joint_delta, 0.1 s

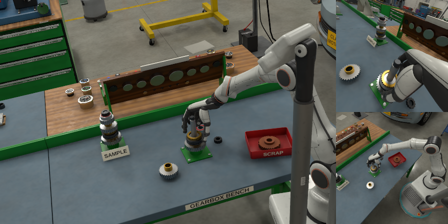R joints -26 26 99 43 36 -57, 585 415 109, -22 26 -94, 76 65 0, 64, tips 21 8 177, 22 125 178, 9 62 105, -14 57 93, -30 56 84. Torso joints 516. Base. Camera -1033 524 1249, 85 0 -53, -8 -99 -12

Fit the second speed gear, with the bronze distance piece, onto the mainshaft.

R500467479424542564499t500500500i500500500m500500501r500500501l501500500 B500500500
